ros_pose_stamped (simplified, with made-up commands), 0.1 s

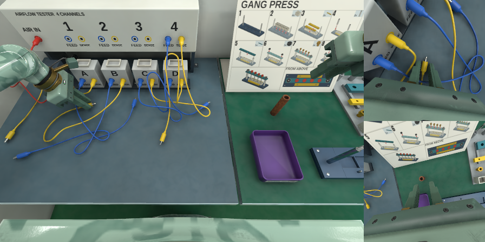R 466 -340 211, 35 0 -94, 0 -100 0, 26. L 520 337 19, 10 -33 -94, -95 -31 1, 20. Base. Head 0 59. Camera 154 0 507, 51 0 -86, 0 -100 0
right_pose: {position: {x: 0.4663, y: -0.3398, z: 0.2115}, orientation: {x: -0.984, y: 0.000, z: -0.180, w: 0.001}}
right_gripper: {position: 0.0258}
left_pose: {position: {x: 0.5201, y: 0.3374, z: 0.0187}, orientation: {x: 0.798, y: -0.577, z: 0.136, w: 0.106}}
left_gripper: {position: 0.0198}
base: {forward: 0.0000, left: 0.0000, turn_left: 0.000}
head: {pan: 0.002, tilt: 1.030}

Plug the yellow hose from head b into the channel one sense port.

right_pose: {position: {x: 0.4664, y: -0.3398, z: 0.2115}, orientation: {x: -0.984, y: 0.000, z: -0.180, w: 0.001}}
left_pose: {position: {x: 0.5195, y: 0.3384, z: 0.0162}, orientation: {x: 0.798, y: -0.577, z: 0.136, w: 0.106}}
